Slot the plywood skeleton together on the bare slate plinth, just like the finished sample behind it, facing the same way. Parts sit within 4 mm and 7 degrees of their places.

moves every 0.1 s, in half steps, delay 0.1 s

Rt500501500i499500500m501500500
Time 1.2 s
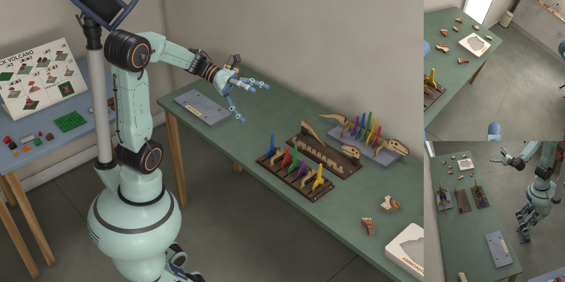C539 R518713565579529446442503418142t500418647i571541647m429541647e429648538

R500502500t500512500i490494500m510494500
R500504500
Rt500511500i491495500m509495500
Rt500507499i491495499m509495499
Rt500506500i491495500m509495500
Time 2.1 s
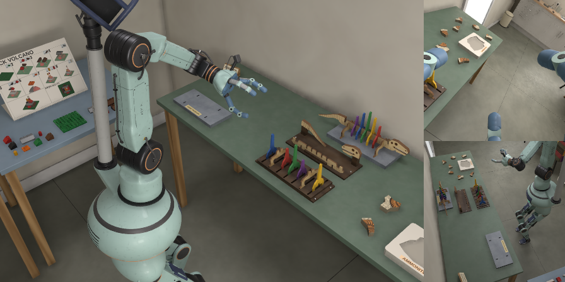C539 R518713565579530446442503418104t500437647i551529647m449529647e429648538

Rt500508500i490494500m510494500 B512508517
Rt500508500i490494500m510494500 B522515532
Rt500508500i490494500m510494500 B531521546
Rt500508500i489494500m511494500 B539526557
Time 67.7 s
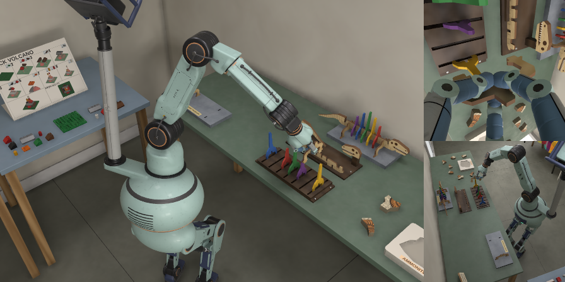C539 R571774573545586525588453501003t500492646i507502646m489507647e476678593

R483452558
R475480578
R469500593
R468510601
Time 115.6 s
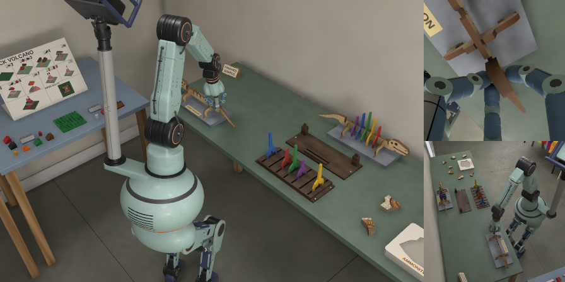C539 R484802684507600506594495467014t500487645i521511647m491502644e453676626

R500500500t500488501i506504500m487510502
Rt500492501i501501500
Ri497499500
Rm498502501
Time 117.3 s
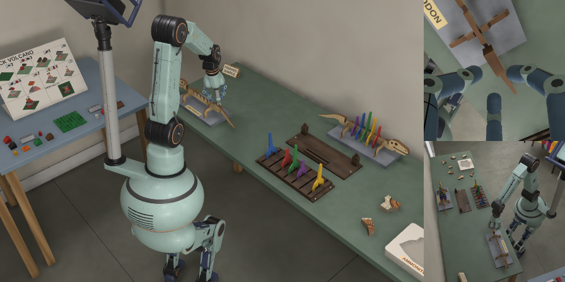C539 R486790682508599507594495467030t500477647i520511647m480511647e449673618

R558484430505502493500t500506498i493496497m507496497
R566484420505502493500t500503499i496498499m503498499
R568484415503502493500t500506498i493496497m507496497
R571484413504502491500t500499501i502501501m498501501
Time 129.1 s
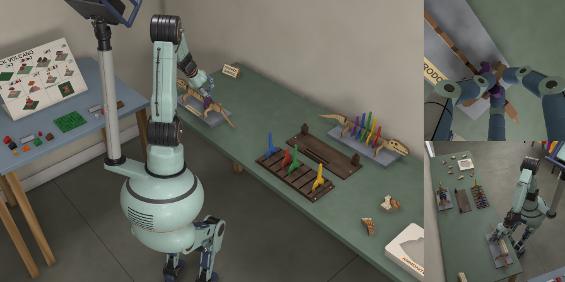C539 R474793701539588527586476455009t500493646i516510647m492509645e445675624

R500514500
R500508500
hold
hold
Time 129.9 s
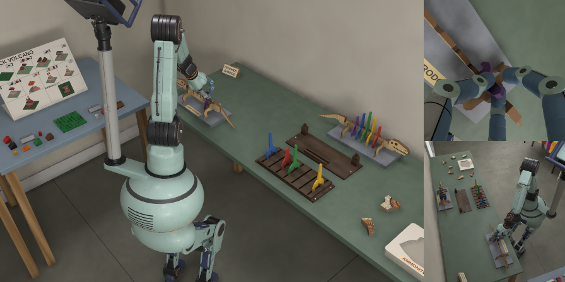C539 R474796701539588527586476455010t500492646i516510647m493510645e446675626

Rt500497499i505503500m495503500
Ri501501500
Rt500493500i497498500m497500501
Rt500493501m498498501
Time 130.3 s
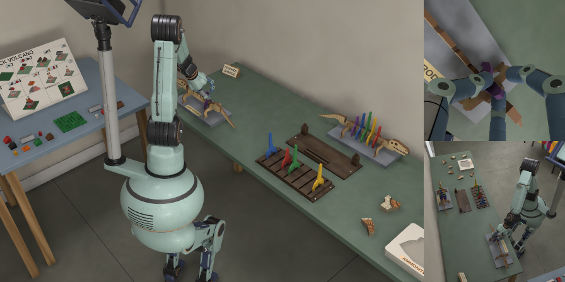C539 R474796701539588527586476455017t500489645i519512647m489513645e446675626

Rm497497502
Rt500497501
Rm498498501
Rt500499500
hold
R500496500t500498500i501500500m499500500
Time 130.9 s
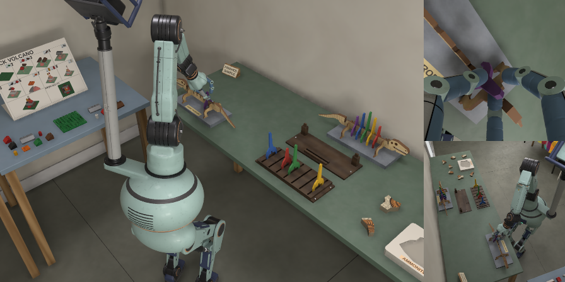C539 R474796701539588527586476455019t500483647i516509647m485509647e446675626

R500482500
R501462498
R506446496
R516442491
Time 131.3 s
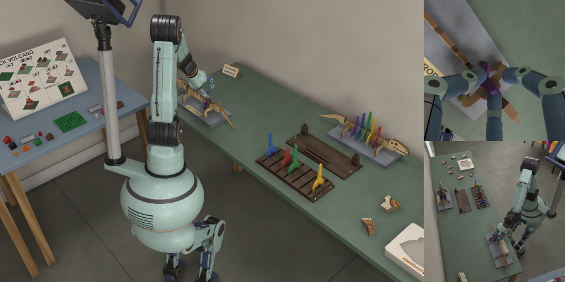C539 R474792701539588527586476455021t500481647i516509647m484509647e445674623

R536454477
R558470464499500497500m499500500
R578476452
R589478446
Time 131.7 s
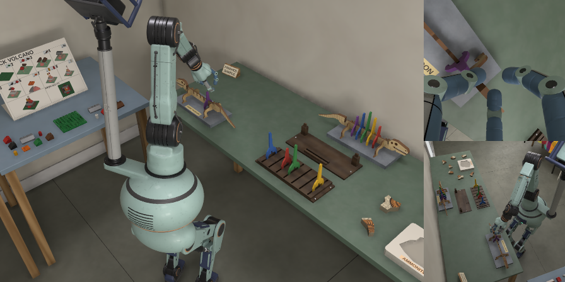C539 R481782696539588527586475455022t500481647i516509647m484509647e445671613

R592478443501500498500
R593478441500500496500
R590480438
R587484432
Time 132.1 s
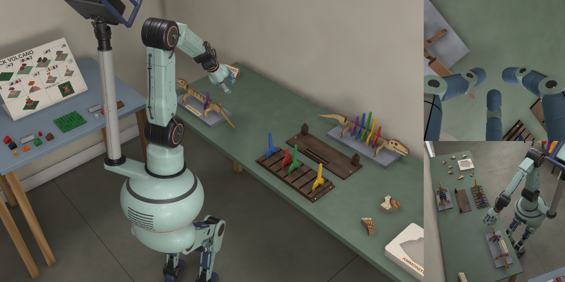C539 R501777684540587528586475455022t500481647i516509647m483509647e442670606

R581488426499500497500
R575492419500500496500
R569496413
R562500408
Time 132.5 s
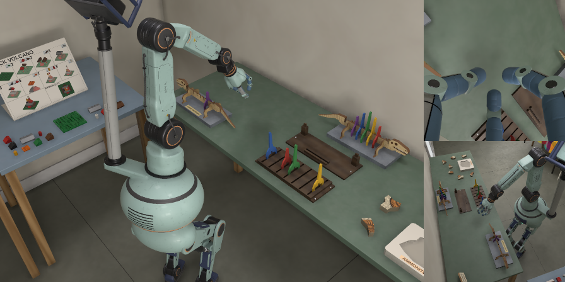C539 R519774668541587528585474455022t500481647i516509647m483509647e439670604

R554506403497500497500
R547512398
R541514396499498497500
R538516394499498497500
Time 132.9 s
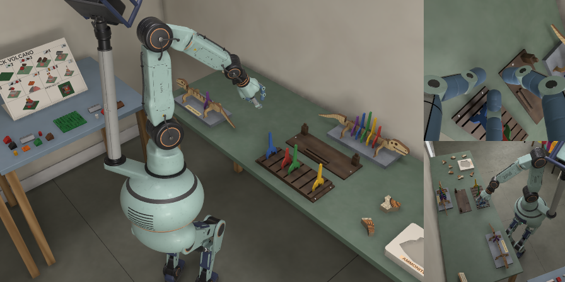C539 R531775648543586528585472455022t500481647i516509647m483509647e438670606

R534518398499500497500
R533518401499500497500
R529516417
R523516434
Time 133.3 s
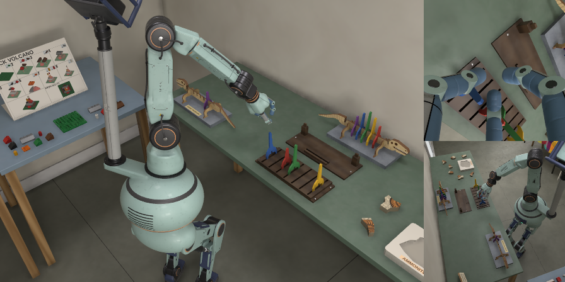C539 R539778625544585529585471455022t500481647i516509647m483509647e443670608

R513522460
R505528481
R500520496498500499500
R500506500
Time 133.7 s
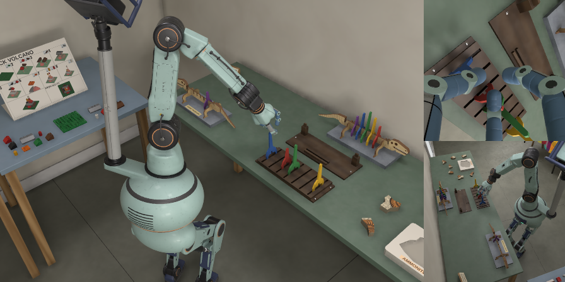C539 R542783615544585529585471456022t500481647i516509647m483509647e451671608

hold
hold
R493502508494500493500
R488504515487500489500
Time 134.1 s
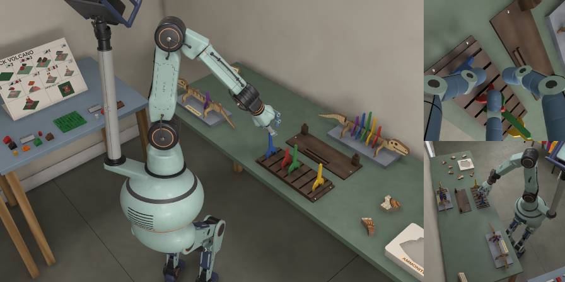C539 R542784615545585528585470456022t500481647i516509647m483509647e451671608

R486508514487500489500
R490516509490500492500
R494526504
R497532501498500499500
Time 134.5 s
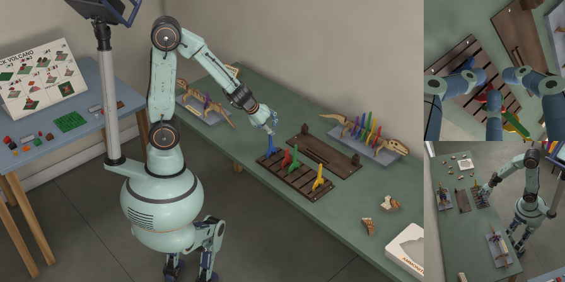C539 R540786618551583521582460459022t500481647i516509647m483509647e448671609

R500532500
R500528500
R500516500
R500504500
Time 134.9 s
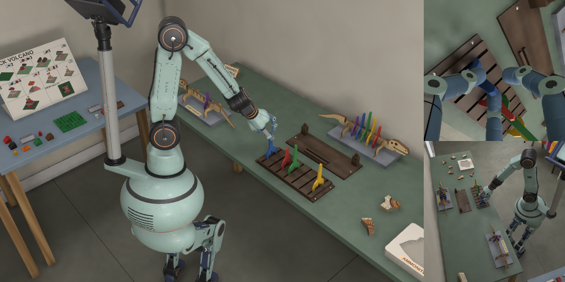C539 R540792618551583520582460459022t500481647i516509647m483509647e453672609

hold
hold
Rt500504501m506497498
hold
Rt500504501m506497498
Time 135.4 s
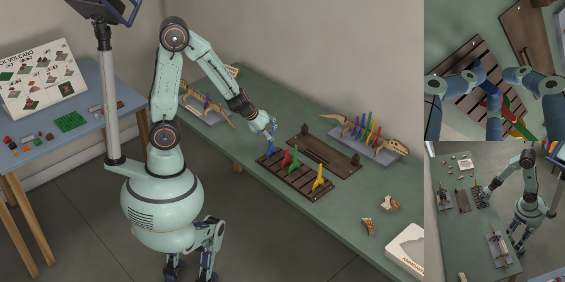C539 R540793618551583520582460459021t500481647i516509647m484509647e454672609

Rt500504501m506497498
Rt500505500m506497498
Rt500506499m506496497
Rt500505499
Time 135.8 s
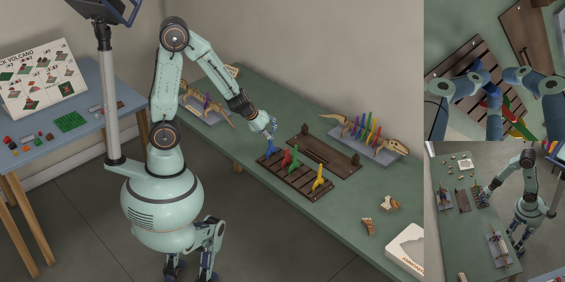C539 R540793618551583520582460459013t500487648i516509647m490506645e454672609

Rt500505498
Rt500507497
Rt500509496
Rt500510495
R500500500t500510495
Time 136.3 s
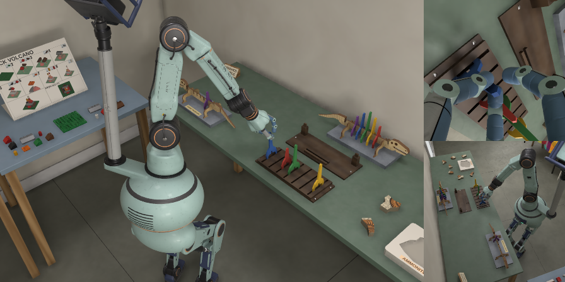C539 R540793618551583520582460459010t500491647i516509647m491507645e454672609

R500498500
R500488500
R500478500
R500474500
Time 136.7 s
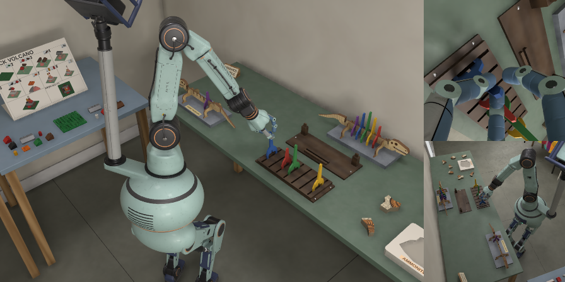C539 R540792618551583520582460459009t500493646i516509647m491509645e453672609

R500474500
R500484500
R500494500
hold
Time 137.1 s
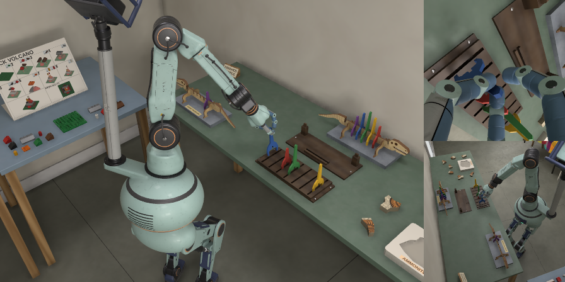C539 R540787618551583520582460459009t500494646i516509647m491509645e448671609

hold
R498484506
R496470516
R492468538
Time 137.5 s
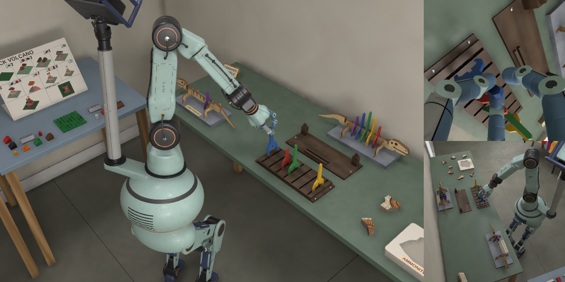C539 R540787618551584520582460459009t500494646i516509647m491509645e447671609

R489472562502500501500
R485470584
R481466595503500503500
R480464599
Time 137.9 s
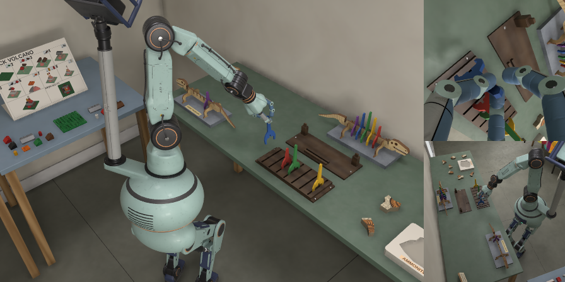C539 R537779631551583521582460459009t500494646i516509647m491509645e440670608

R481464602503500503500
R479466601
R475466602504500501500
R468468597503500503500
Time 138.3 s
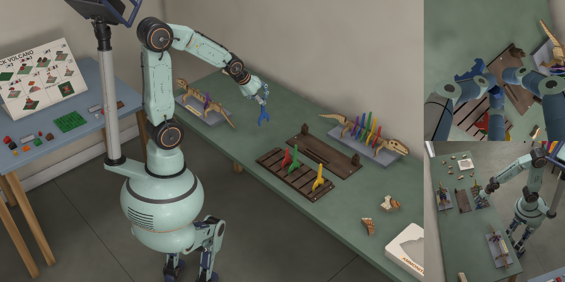C539 R533771653549584522583462459009t500494646i516509647m491509645e438670605

R460470594503500503500
R449470590505500504500
R440470584
R431472576503498503500
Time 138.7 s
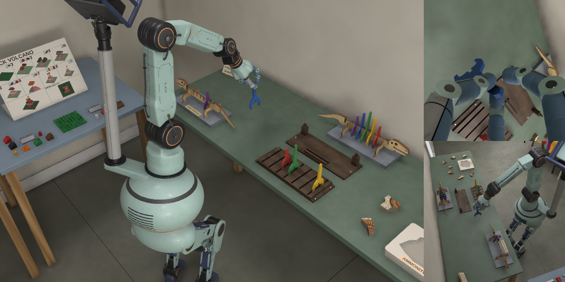C539 R524765673548585523584464458009t500494646i516509647m491509645e440670605

R424474572505498504500
R417476563
R411478556503498503500
R407480548503498503500
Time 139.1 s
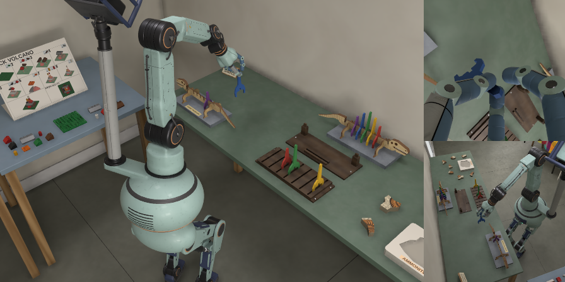C539 R508759689546585525584466458009t500494646i516509647m491509645e441670603

R405484543503500503500
R404484541503500503500
R404488541502500505500
R416504537502498505500
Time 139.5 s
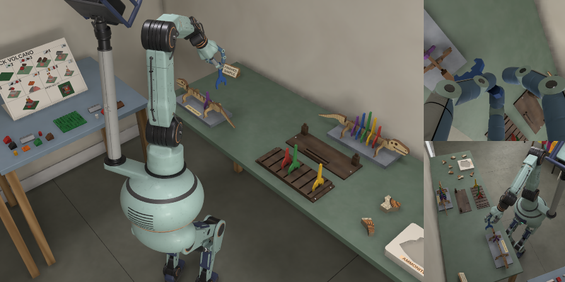C539 R487754699545585527585468458009t500494646i516509647m491509645e442670602

R428522533
R449550521501500503500
R469570514501500503500
R486580508
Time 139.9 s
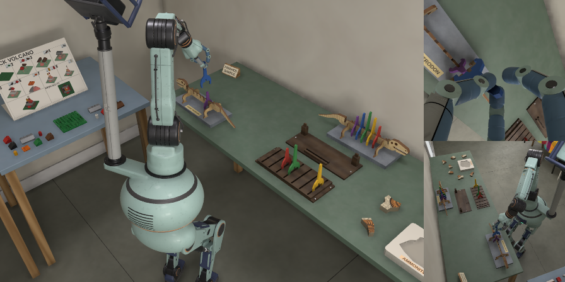C539 R471759705544586528585470458009t500494646i516509647m491509645e444670608

R495580502
R500568500
R501548498
R501526498
